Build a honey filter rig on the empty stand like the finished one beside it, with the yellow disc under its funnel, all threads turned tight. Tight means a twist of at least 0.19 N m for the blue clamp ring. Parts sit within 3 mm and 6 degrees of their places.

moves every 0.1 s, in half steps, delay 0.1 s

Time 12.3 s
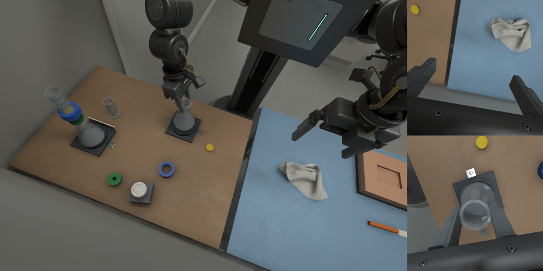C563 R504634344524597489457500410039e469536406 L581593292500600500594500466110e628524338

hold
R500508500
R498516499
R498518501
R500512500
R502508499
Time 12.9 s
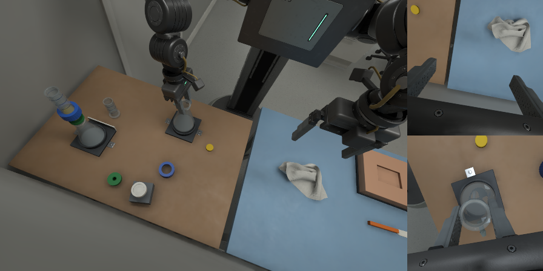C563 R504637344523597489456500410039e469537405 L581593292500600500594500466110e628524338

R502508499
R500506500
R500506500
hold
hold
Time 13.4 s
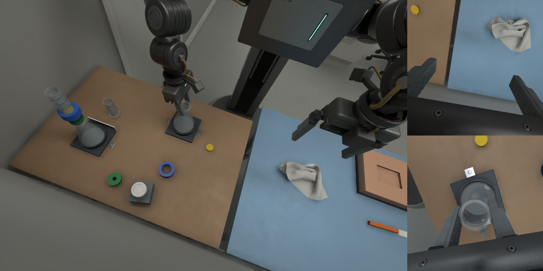C563 R504639344523597489456500410039e469538404 L581593292500600500594500466110e628524338

hold
R501510502
R501520502
R501518502
R500506500500500500536
hold
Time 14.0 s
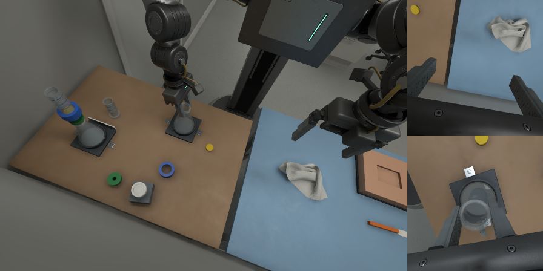C563 R504642344524597489456500410039e468540403 L581593292500600500594500466110e628524338

hold
hold
hold
hold
R500496500
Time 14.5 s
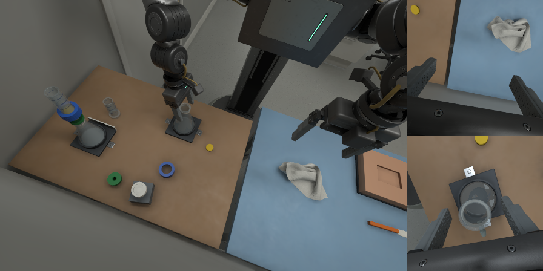C563 R504642344523597489456500410075e468540403 L581593292500600500594500466110e628524337

R495476504e496492514
R488452508e494480531
R476430526499502498500
R466422548499504498500
R453424574499506496500
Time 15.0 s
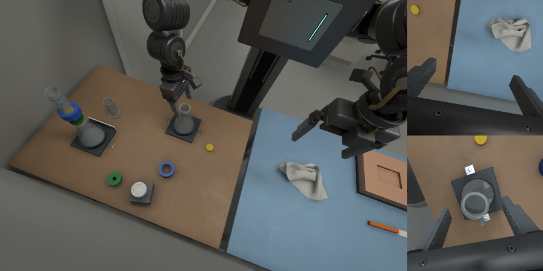C563 R502634346524596489456500410075e467537408 L581593292500600500594500466110e628524338

R445432595496508495497
R440442609496510493500
R438446616498512492500
R439446618498512494500e468538653
R439446618498512494500
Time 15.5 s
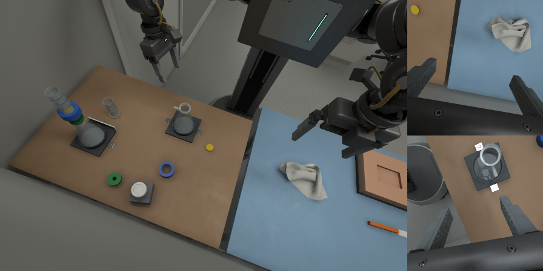C563 R489618368527595483450499414072e459535441 L581593292500600500594500466110e628524338

R438446616498512492500
R440450609498512492500
R447458589495514491500
R455466565493518490500e497566568
R458470550493520490500e509534560
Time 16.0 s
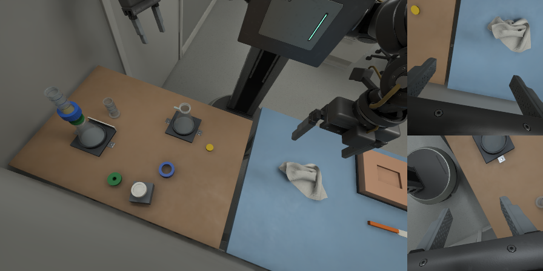C563 R474606394531592476441499419072e454551472 L581593292500600500594500466110e628524337

R456472536490524488500e518514561
R456476513484532482500e518522559
R457482488477542478500e517532558
R461498451470550477500e515538550
R469514415469556480500
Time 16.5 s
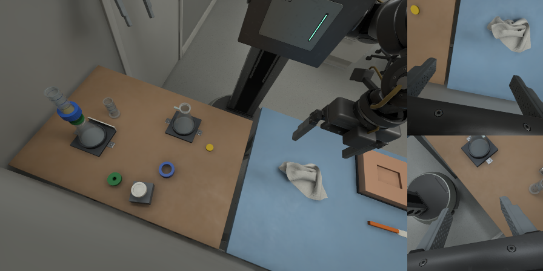C563 R463599399535582454421500439072e458562489 L581593292500600500594500466110e628524337

R494534389475548485500
R516548377483536492500
R529558373493526498500
R530564374498522499500
R525568374498520501500
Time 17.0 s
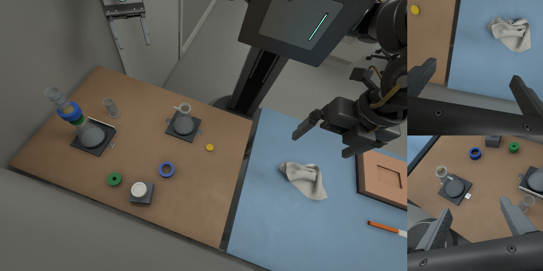C563 R464609372523571433405500467072e450577476 L581593292500600500594500466110e628524337

R518568376499518502500
R509568374501518502500
R498570373501518502500
R488570374500520500500
R478572377500520500500
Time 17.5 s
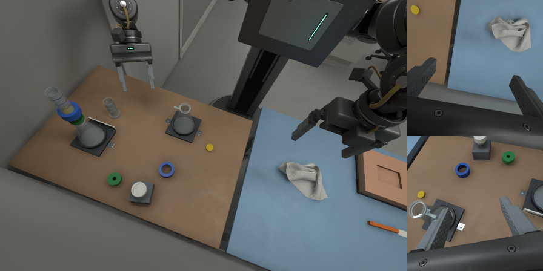C563 R466625342513570430402500482072e447597444 L581593292500600500594500466110e628524337

R467568380501518502500
R457570383501518502500
R450570386501518502500
R442570388500518500500
R443570398501516502500
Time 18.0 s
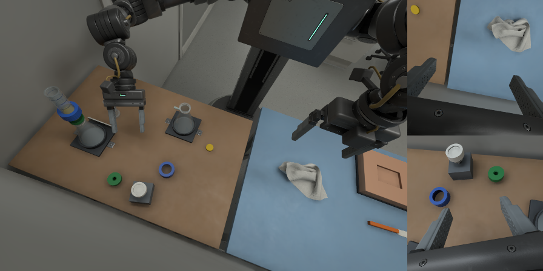C563 R458640316504571429400501495072e452606424 L581593292500600500594500466110e628524337

R446572409501516502500
R459564433501512502500
R476554459
R489534483498504501500
hold
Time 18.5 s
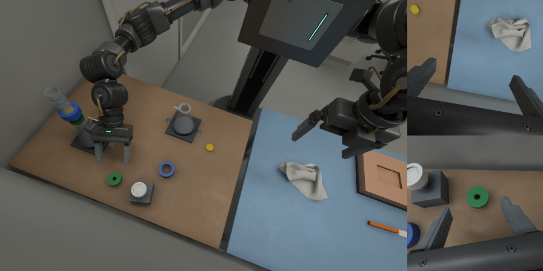C563 R447655297497571430400500505072e460610406 L581593292500600500594500466110e628524337

hold
hold
hold
R500522479
R499540461
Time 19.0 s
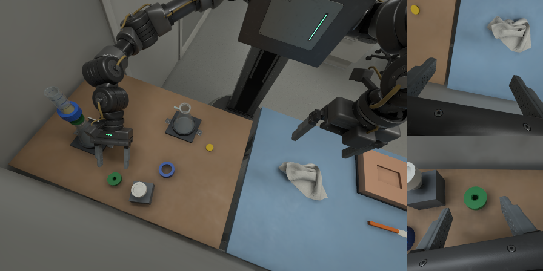C563 R447657296496570429400500506072e462612405 L581593292500600500594500466110e628524337

R501548454
R499538461
R499526475
R499512488500500500460
R499502496500500500460
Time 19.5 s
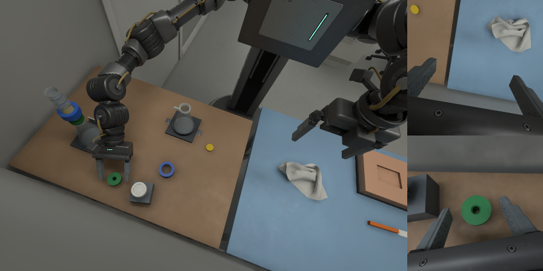C563 R446666287496571429400500506072e468613395 L581593292500600500594500466110e628524337

R502500499500500500460
R502500499500500500460
R500500500500500500460
R500500500500500500490
R501496502500500500490
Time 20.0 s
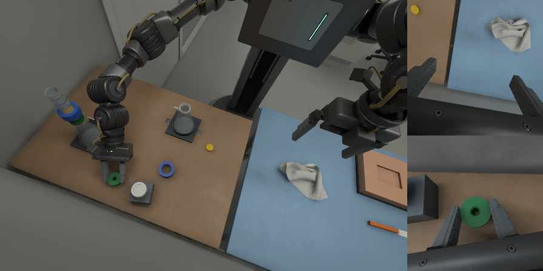C563 R446666287496570429400500506042e468612395 L581593292500600500594500466110e628524337

R502474508500500500490
R509448516500496500500
R526426540500488500500
R547422567500480500500
R564426592500474500500
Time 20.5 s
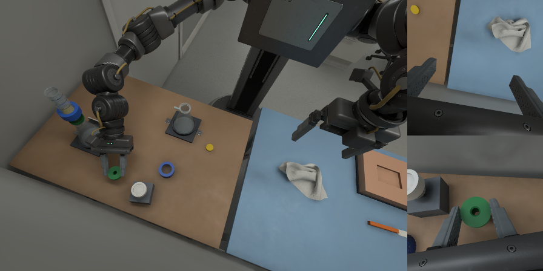C563 R451654294500570429400500500042e462610403 L581593292500600500594500466110e628524337

R572434602500470500500
R575440605502468499500
R577442605502468499500
R577442605501468498500
R577442605501468498500
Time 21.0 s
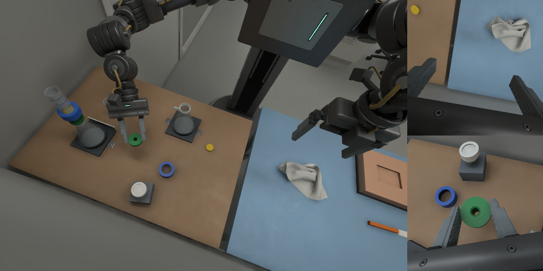C563 R467641316515571431402499478042e453607420 L581593292500600500594500466110e628524337

R575442605501468498500
R577440607500466500500
R575442607500468500500
R575446605502468499500
R571462598501470498500
